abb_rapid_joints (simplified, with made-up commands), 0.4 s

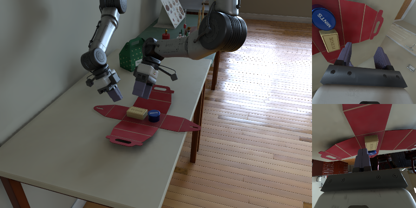R joints -23 3 -16 92 27 -67 -93, 185 -69 889, -7 48 -87, -99 -14 0, 0. L joints 29 18 -121 99 -17 -88 38, 190 47 939, 61 -1 -79, 78 11 61, 60. Torso joints 684. Base. Camera 934 506 1452, -74 -40 -54, -47 88 0
T_ROB_R: MoveAbsJ [-23.3,2.6,-16.3,92.0,27.1,-67.1,-92.7], v10, fine, tool0;
T_ROB_R: g_MoveTo 0.0;
T_ROB_L: MoveAbsJ [28.6,17.6,-121.0,99.1,-17.2,-88.4,37.7], v10, fine, tool0;
T_ROB_L: g_MoveTo 60.1;
Set_torso [683.9];
Set_base [0.0,0.0,0.0];

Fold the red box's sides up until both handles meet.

T_ROB_R: MoveAbsJ [-10.0,-2.0,-16.2,83.5,31.5,-72.4,-92.1], v300, fine, tool0;
T_ROB_L: MoveAbsJ [13.2,16.4,-124.2,95.5,-36.5,-92.2,40.1], v400, fine, tool0;
T_ROB_L: g_MoveTo 94.0;
